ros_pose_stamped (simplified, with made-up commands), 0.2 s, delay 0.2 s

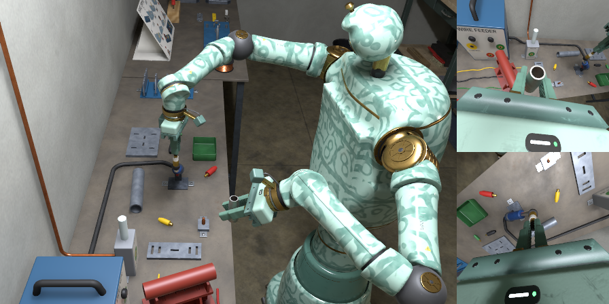R 568 -125 229, -1 0 -100, 40 92 0, 8. L 474 229 311, 76 -32 -57, -39 -92 0, 24. Base. Camera 634 945 1067, -17 -77 -62, -98 17 5
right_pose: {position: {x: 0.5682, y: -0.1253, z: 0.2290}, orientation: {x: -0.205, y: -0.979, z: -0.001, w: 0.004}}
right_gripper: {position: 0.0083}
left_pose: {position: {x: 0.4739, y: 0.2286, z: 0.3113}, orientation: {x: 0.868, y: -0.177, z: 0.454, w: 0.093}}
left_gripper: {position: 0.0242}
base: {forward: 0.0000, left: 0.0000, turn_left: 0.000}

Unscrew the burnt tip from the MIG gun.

right_pose: {position: {x: 0.5689, y: -0.1271, z: 0.2329}, orientation: {x: -0.230, y: -0.973, z: 0.000, w: 0.001}}
right_gripper: {position: 0.0000}
left_pose: {position: {x: 0.4734, y: 0.2284, z: 0.3118}, orientation: {x: 0.868, y: -0.177, z: 0.454, w: 0.093}}
left_gripper: {position: 0.0143}
